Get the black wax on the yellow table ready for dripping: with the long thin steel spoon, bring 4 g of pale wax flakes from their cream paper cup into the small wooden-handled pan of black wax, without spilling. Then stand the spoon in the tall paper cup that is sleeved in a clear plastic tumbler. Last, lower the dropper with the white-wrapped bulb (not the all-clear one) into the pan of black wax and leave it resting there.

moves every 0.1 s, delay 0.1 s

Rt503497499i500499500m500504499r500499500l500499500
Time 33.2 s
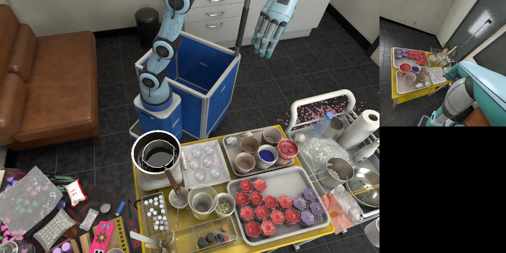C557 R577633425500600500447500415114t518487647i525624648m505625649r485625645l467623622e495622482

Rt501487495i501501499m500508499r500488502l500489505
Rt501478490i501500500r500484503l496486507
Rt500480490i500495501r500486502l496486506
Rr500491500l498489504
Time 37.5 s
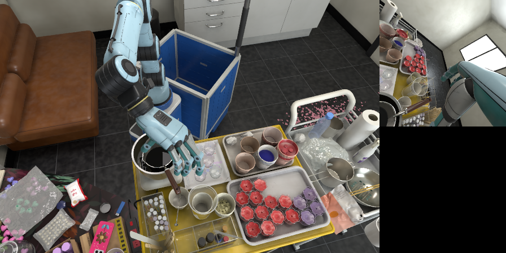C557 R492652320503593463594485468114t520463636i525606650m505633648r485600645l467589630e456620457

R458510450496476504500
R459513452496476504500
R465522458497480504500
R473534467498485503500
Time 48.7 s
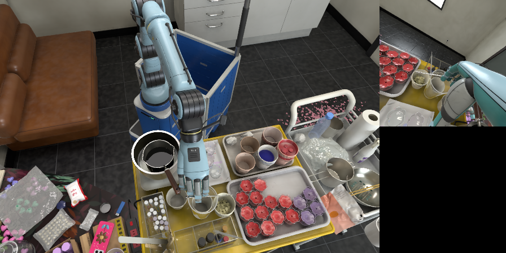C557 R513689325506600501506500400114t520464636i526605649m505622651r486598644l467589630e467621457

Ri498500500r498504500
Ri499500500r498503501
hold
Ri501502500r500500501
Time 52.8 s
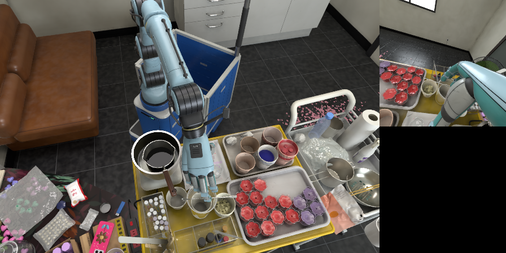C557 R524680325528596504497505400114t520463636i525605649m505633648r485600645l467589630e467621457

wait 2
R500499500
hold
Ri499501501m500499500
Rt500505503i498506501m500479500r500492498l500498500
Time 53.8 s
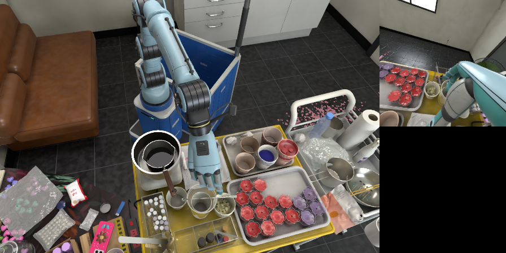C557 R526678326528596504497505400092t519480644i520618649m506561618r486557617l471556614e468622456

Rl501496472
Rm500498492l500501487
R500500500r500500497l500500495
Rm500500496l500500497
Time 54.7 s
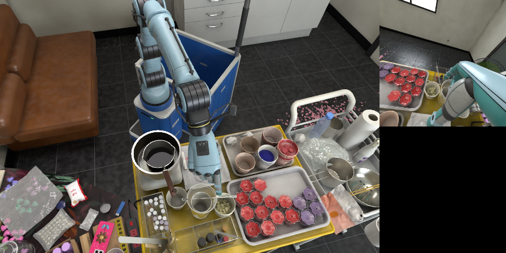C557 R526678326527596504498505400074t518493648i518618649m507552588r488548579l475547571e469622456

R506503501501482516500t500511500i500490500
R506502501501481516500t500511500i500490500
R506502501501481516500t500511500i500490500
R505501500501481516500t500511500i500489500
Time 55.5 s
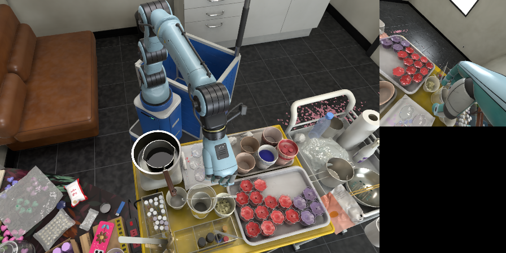C557 R528679326490599509535512407033t518520648i518590649m507552588r488548579l475547571e475626447

R504500500502481515500t500510500i500489500
R504501499503480515500t500510500i500489500
R503500500503480515500t500510500i500496500
R504500499503480515500t500504500i500496500
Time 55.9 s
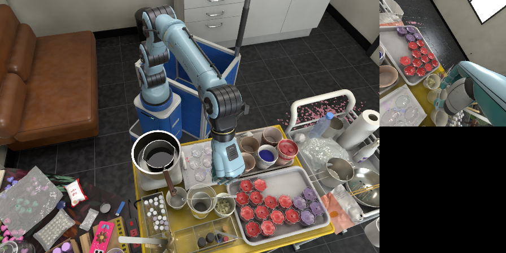C557 R528679326472596507551521417015t518532648i519577649m507552588r488548579l475547571e479628443

R503500499503481515500t500504500
R504500498503481515500t500503499i500495499
R504501499503480515500t500501500i500499500
R504501499503480515500t500502500i500499500
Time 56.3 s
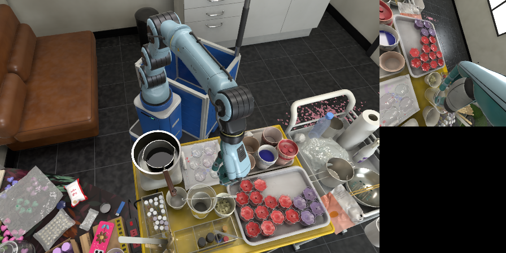C557 R529679325455589501564533431006t518538648i519572649m507552588r488548579l475547571e483632438

R504501499504480515500t500508498i501493498m500500498r500500498l500500498
R504500498504480514500t499500500i499500500m500501500r500501500l501500500
R505501498505480514500i499502501m500500501r500500501
R505500498505480514500t500496501m500500501r500500501l500500501
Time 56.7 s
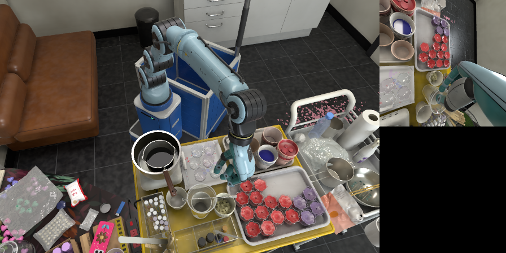C557 R529679324441581493571547448000t518543647i519568648m507552587r488548578l475547570e487635435

R505501498505481514500
R505501498505481514500
R506501498506481514500
R506502498506480514500
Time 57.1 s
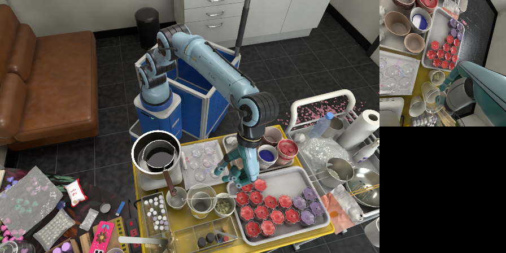C557 R531679323432572482572560467005t518539648i518572650m507552588r488548579l474546571e492639431

R507503498506480514500
R507503499506480514500
R508503499507481514500
R508503499508481514500
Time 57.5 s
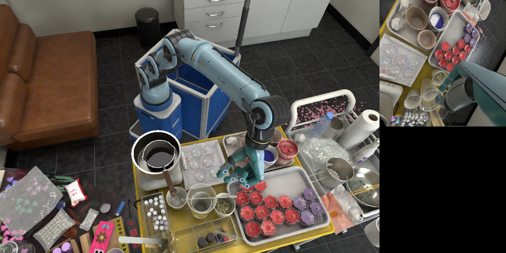C557 R532679322427562471567573487005t518539648i518572650m507552588r488548579l474546571e497643428

R508504498508481513500
R509505498508481513500
R509505499508481513500
R510506500509481513500
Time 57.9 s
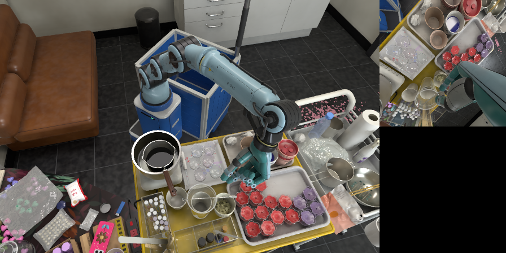C557 R535680321426554459556582507005t518539648i518572650m507552588r488548579l474546571e502647425

R510505500509481513500
R511507500509481513500
R512507501510481513500
R513508501510481513500
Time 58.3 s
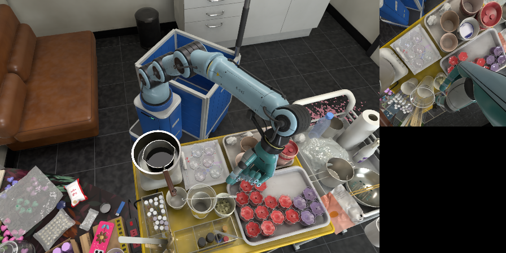C557 R538682320429548448540588526005t518539648i518572650m507552588r488548579l474546571e506651423

R513508502511481513500
R513508502511482512500
R513509503511482512500
R512510502511483511500
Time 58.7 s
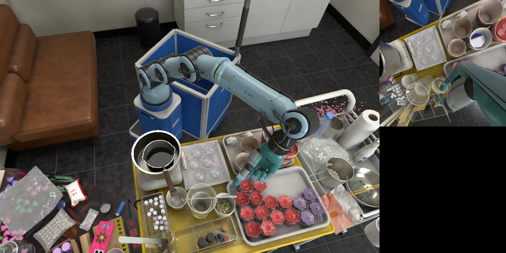C557 R543684320435545439520588544005t518539648i518572650m507552588r488548579l474546571e511656422

R510510500510485510500
R505513497508488508500
R499514493505492506500
R493515489
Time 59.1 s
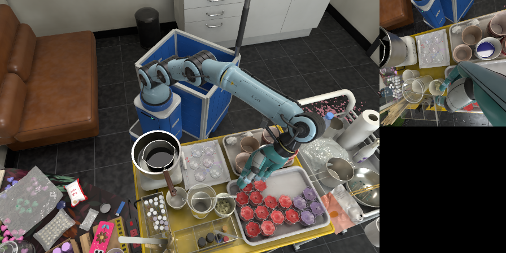C557 R547688320441545433501583555005t518539648i518572650m507552588r488548579l474546571e515659421

R489516486
R490512489
hold
hold
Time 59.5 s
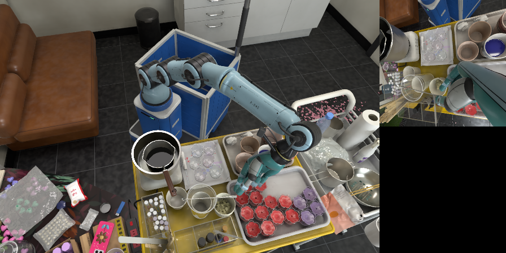C557 R544692316442545432497582557005t518539648i518572650m507552588r488548579l474546571e514661419

hold
hold
R497502497
R495504494
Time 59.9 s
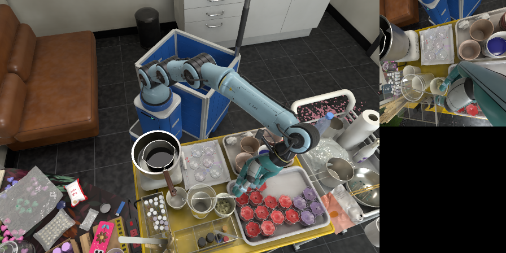C557 R543693316442545432497582557005t518539648i518572650m507552588r488548579l474546571e514660419

R493505491
R493505491
R495504494
R497502497
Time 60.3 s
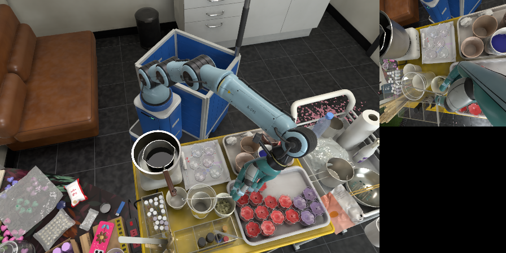C557 R541695313442545432497582557005t518539648i518572650m507552588r488548579l474546571e513661418

hold
hold
hold
Rt500502500i500497500
Rt500505500i501494500
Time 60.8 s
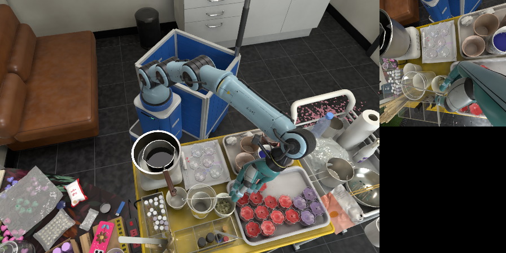C557 R541695312442545432497582557005t518539648i518572650m507552588r488548579l474546571e513661417

Ri501494500
Rt500504500i501493500
Rt500504500i501494499
Rt500504500
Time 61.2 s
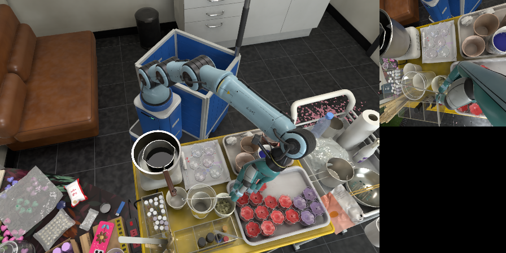C557 R541695312442545432497582557000t518544648i519565650m507552588r488548579l474546571e513661417

Rt500502500i500498500
Rt500505498i501493498m500500499r500500499l501500499
Rt501510496i502487496m500500496r500500496l501500497
Rt501515494i503483493
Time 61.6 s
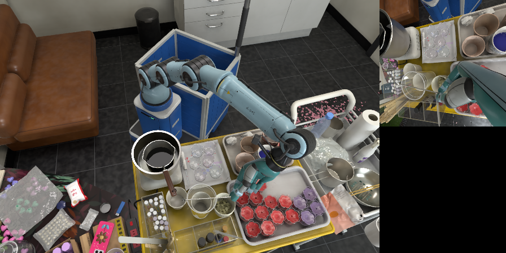C557 R541695312442545432497582557000t518546648i520562650m507552588r488548578l475546570e513661417

Rm500500496r500500496l501501497
Rt502516495m500500496r500500497l501501497
Rm500500496r500500497l501501497
R501494500m500500496r500500497l500500497
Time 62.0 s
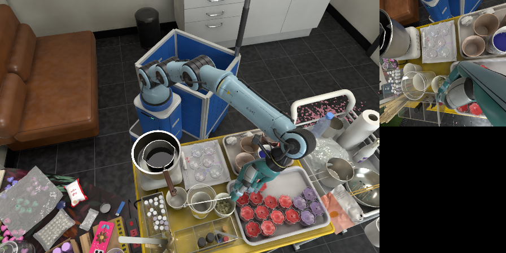C557 R541695312442545432497582557000t518547648i520561649m507552582r488548573l475547566e513661417

R503485501498500498500m500500496r500501497l500500497
R509477502494502495500i503484494r500501497
R517475503489504490500m500500497r500501497l500501498
R524477503486505487500
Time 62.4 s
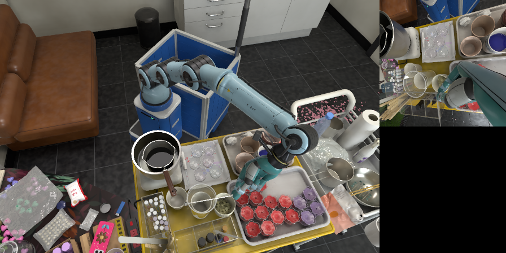C557 R542690313443544431500584554000t518547648i521561649m507552578r489548569l475548563e513661418

R528479504483505485500t502514495m500501498r499501498l500501498
R529479504482505484500
R529479504482506484500
R530480504482505483500m500501499r500502499l500501500
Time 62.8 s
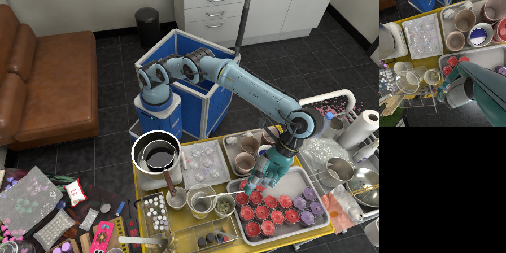C557 R551683314445540427517591537000t518547648i522561650m507553575r488549567l474549561e513657422

R530480504482505483500
R528479504482505483500
R527480503483505483500
R521481503486504482500t503515495
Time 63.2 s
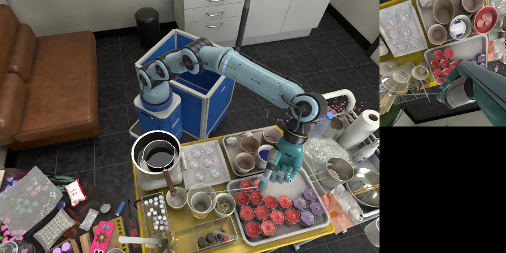C557 R561677314447535423536592517000t518547648i522561650m507554574r488551567l474550561e513651429

R512483502490503480500
R502485501495502478500
R494486499498501476500
R488487499501500475500
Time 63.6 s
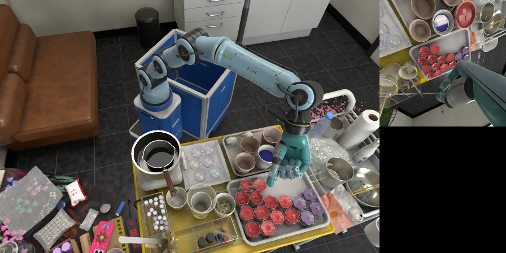C557 R565671315451538421556583506000t519547648i522561650m507554574r488551567l474550561e509645434

R485488499502500474500
R482490498503499474500
R478494498503499474500
R472498497503499474500
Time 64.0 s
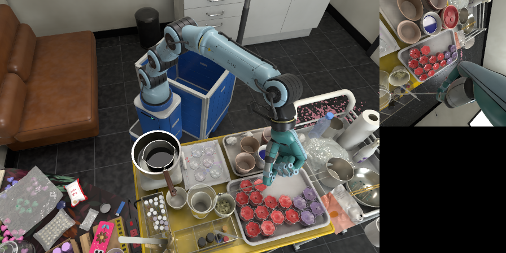C557 R561669314464552422577564507000t519547648i522561650m507554574r488551567l474550561e498637439

R468503497503500474500t504515494
R471504497502500478500
R480504498
hold
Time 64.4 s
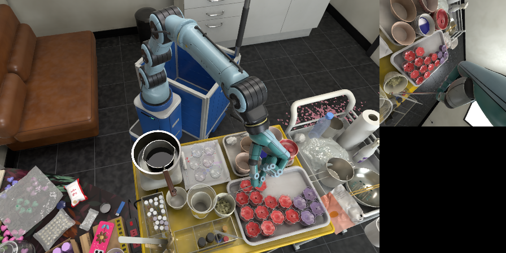C557 R553670314479562424591541509000t519547647i522561650m507554574r488551567l474550561e485630444

hold
hold
R499500500
hold
